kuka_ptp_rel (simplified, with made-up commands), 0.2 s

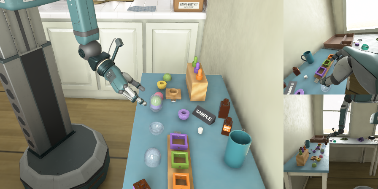R joints 6 72 104 -55 64, 661 -30 175, 61 48 -63, 61 -79 0, 45, tips 15 6 124, 15 88 126, 6 44 74. Torso joints 850. Camera 1026 -543 617, -48 67 -57, 82 57 -2

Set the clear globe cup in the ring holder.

PTP_REL {A1 0.01, A2 -0.53, A3 0.42, A4 0.10, A5 0.00}
SET_torso({t1 -18.0})
